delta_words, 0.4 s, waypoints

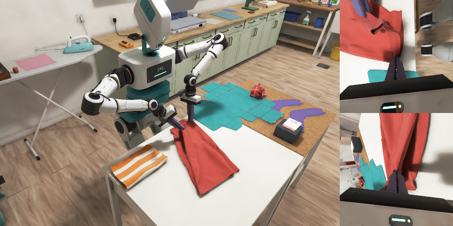R 95 872 1055, 68 72 17, -72 69 -8, 3. L 162 915 1200, 7 98 -19, -71 18 68, 3. Base. Camera 1099, 2 59 81, 100 -3 0

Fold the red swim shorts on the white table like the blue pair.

R left 8 down 2 tipaway 2 tipright 14 close 1 L right 0 tipaway 0 close 3 B500500500
